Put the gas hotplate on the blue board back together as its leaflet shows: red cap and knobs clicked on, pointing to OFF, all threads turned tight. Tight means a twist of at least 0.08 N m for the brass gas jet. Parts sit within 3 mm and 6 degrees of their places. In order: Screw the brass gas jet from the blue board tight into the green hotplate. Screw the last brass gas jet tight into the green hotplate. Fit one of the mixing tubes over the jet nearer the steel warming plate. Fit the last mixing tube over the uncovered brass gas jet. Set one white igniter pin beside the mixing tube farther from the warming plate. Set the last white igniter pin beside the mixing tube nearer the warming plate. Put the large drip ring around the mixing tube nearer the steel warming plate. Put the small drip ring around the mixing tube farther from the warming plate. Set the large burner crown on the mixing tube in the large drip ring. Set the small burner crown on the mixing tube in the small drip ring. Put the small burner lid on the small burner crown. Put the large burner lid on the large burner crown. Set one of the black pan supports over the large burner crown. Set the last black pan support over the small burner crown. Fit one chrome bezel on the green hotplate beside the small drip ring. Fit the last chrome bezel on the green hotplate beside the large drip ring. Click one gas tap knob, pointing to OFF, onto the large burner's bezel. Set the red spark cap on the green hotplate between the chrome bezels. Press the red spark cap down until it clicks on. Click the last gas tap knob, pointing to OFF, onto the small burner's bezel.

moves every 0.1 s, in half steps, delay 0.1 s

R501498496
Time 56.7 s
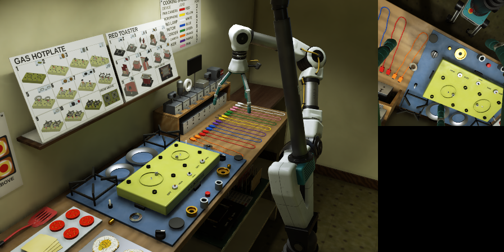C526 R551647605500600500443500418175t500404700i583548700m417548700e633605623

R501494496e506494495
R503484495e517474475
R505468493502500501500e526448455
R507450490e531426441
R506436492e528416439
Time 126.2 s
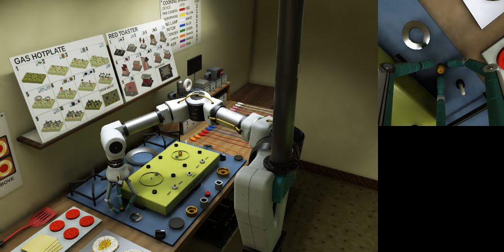C526 R432721519500600500402500520027t500480699i517510700m482510699e509632560

Rt500505500i496497500m504498500
Rt500505500i495498500m504498500
Rt500505500i495498500m504498500
Rt500501500i495498500m500499500
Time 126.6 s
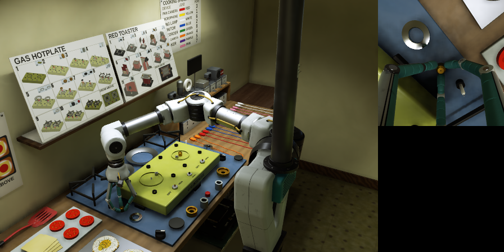C526 R432721519500600500402500520015t500487700i512507700m487508700e509632560

Rt500504498i495497498m505497498
Rt500507497i491495496m510494496
R501498498i492495496
hold
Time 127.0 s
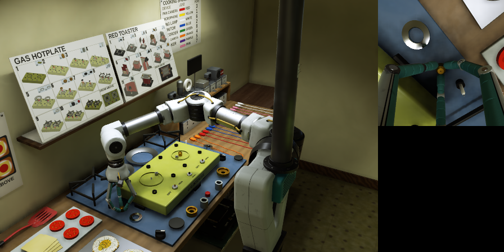C526 R432721519500600500402500520013t500488699i510506699m487507699e509632560

hold
R501470498
R503440499m509495497
R508402506
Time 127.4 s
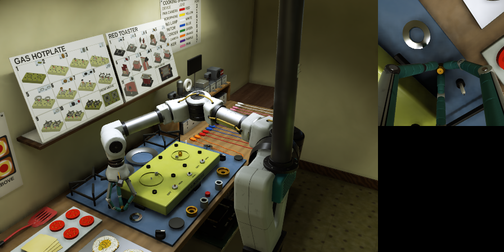C526 R432718520500600500402500520013t500488699i510506699m487508699e509630561

R521388519500498500500
R545406551500494500500
R568440581500490500500
R588470602500488500500e604484572
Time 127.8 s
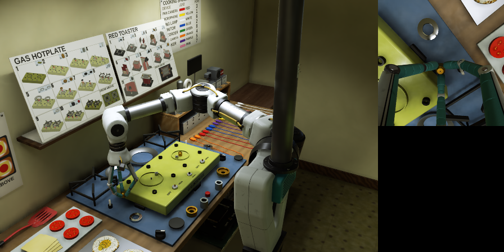C526 R437704526500600500402500518013t500488699i510506699m487508699e516623566

R596488610500488500500
R596494610500488500500
R591498604499488497500i493497497m509493496
R575498586499490497500
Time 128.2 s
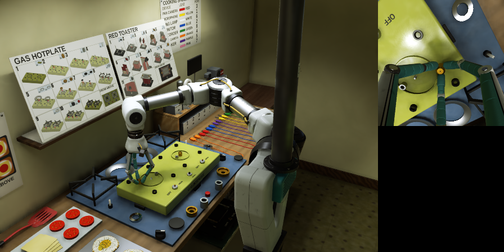C526 R450702541499600500401499512013t500488699i510506699m487508699e530622575

R554498562501492498500
R532498534
hold
hold
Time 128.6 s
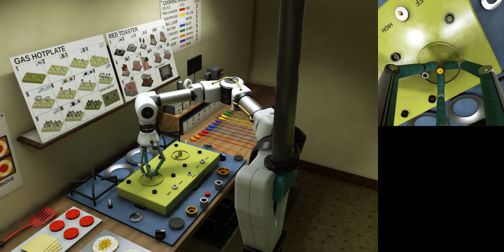C526 R458703552500600500400500508013t500488699i510506699m487507699e542623580

hold
hold
R499502497501500498500
R498508496
R498514496
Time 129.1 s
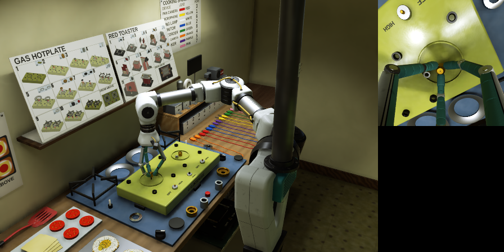C526 R458703552500600500400500508013t500488699i510506699m487507699e542623580

R499516494501500498500
R501512496
hold
hold
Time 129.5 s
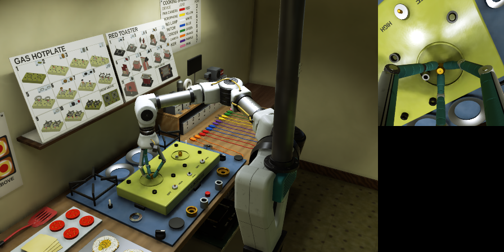C526 R458706552501600501400501508013t500487699i510506699m487507699e541624580

hold
hold
R501498498501516503500
R500498500501536503500
R500498500499574502500e506494502
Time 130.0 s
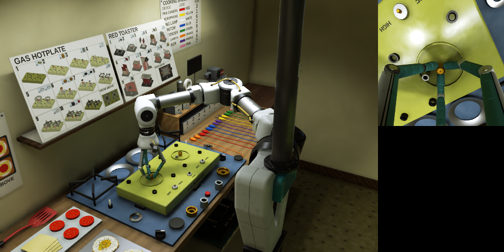C526 R458706552501600501401501511013t500487699i510506699m487507699e541625580

R502498501499610502500
R500498500499636502500
R500498500500648500500
R501498498500652500500
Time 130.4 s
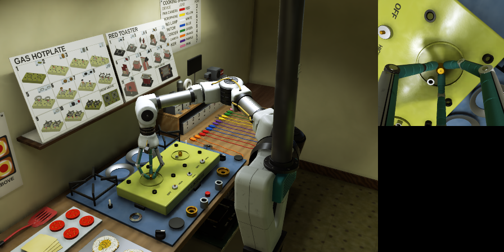C526 R458706552500600500422500562013t500487699i511505699m488508699e542623580

R501498498500654500500e500494500
R501498498500654500500
R501498498502654501500
R502498497500654500500e504490501
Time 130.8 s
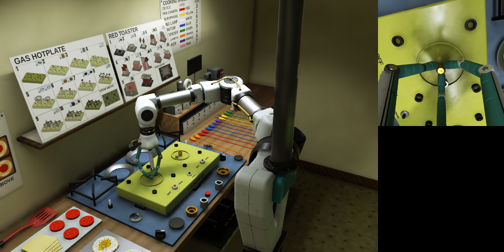C526 R458706552500600500492500600013t500487699i511505699m488508699e542622580

R502498497500654500500i492499498m508492497
R502498497500654500500
R502498497500656500500
R502498497500656500500e499490497
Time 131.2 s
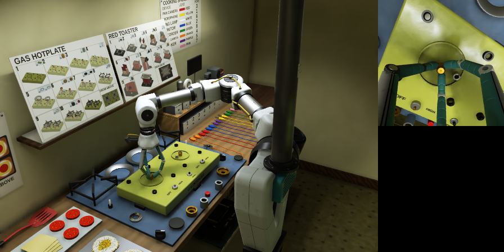C526 R458706552500600500559500581013t500487699i511506699m489508699e542621580

R502498497500656500500m507491497
R501498496501654498500
R502498494501654498500
R501498496500654500500e499486497
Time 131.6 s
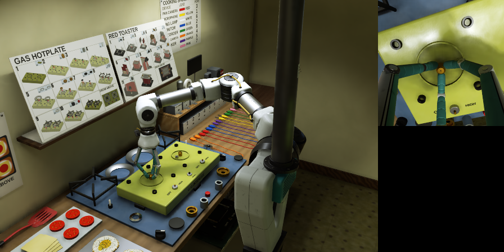C526 R458706552500600500600500501013t500487699i511506699m488508699e542619579

R501498496500654500500
R501496496500654500500
R501498496500654500500
R499498494500654500500
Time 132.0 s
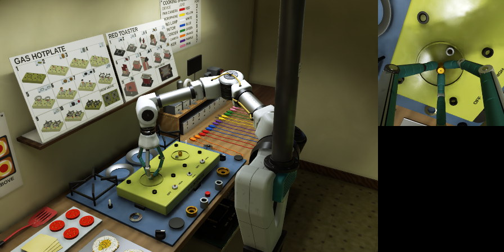C526 R458706552500600500569500427013t500487699i511506699m488507699e542616579

R499498494500654500500e496486495
R499496494500656500500
R498496496500656500500
R499496497500656500500
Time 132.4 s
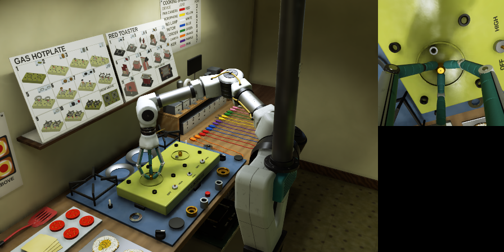C526 R458706552500600500494500400013t500487699i511505699m488507699e541614578

R499498497500652500500
R499498497500638500500
R499498497500616500500e498488496
R499496497500578500500
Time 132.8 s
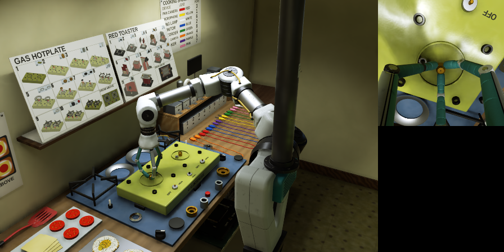C526 R458706552500600500425500434013t500487699i511505699m488507699e541612577

R499496497500544500500
hold
hold
hold
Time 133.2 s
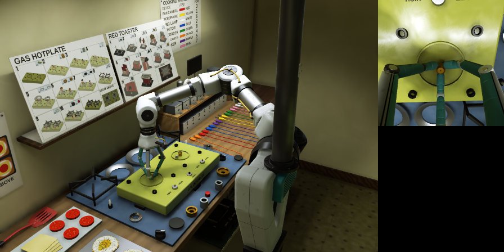C526 R458706552500600500410500456013t500487699i511506699m487506699e541611577

hold
R499498497500478500500t500505499i493499498m506494498
R499500497500452500500t500502499i498500499m502498499
R499500497500412500500t500499500i501500500m500501500
